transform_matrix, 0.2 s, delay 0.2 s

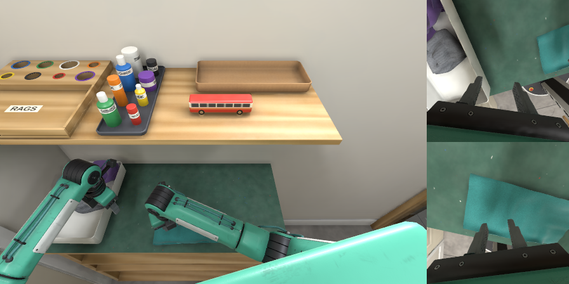R 440 65 904, 0 -2 -100, 21 -98 2, 38. L 528 265 988, -1 1 -100, -69 -72 0, 59. Base. Camera 131 -16 1690, 64 -16 -75, -24 -97 0
right matrix: 0.978 0.207 0.004 0.440 0.207 -0.978 -0.017 0.065 0.000 0.018 -1.000 0.904; gripper: 0.038
left matrix: 0.720 -0.694 -0.007 0.528 -0.694 -0.720 0.008 0.265 -0.011 0.000 -1.000 0.988; gripper: 0.059
base: 0.000 0.000 0.000

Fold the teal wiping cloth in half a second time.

right matrix: 0.994 -0.107 -0.005 0.455 -0.107 -0.994 -0.027 0.106 -0.002 0.027 -1.000 0.892; gripper: 0.049
left matrix: 0.720 -0.694 -0.007 0.528 -0.694 -0.720 0.008 0.266 -0.010 -0.001 -1.000 0.988
